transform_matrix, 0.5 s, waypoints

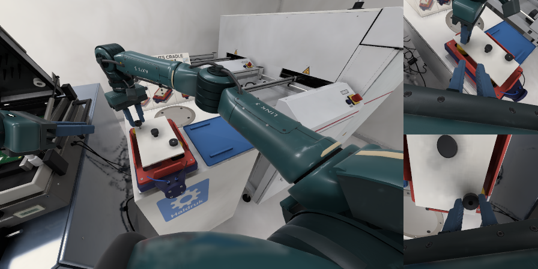R 585 -10 142, 0 -1 -100, -42 91 0, 28. L 468 102 227, 53 -65 -55, -77 -64 1, 20. Base. Head -27 40. Camera 105 -38 428, 68 -34 -65, -45 -89 0
right matrix: -0.909 -0.417 -0.003 0.585 -0.417 0.909 -0.007 -0.010 0.006 -0.005 -1.000 0.142; gripper: 0.028
left matrix: 0.358 -0.769 0.530 0.468 -0.418 -0.639 -0.646 0.102 0.835 0.010 -0.550 0.227; gripper: 0.020
base: 0.000 0.000 0.000
head: -0.467 0.704

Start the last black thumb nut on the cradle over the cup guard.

right matrix: -0.909 -0.416 -0.004 0.584 -0.416 0.909 -0.007 -0.009 0.006 -0.004 -1.000 0.131; gripper: 0.000
left matrix: 0.358 -0.769 0.530 0.468 -0.418 -0.639 -0.646 0.101 0.835 0.010 -0.550 0.228
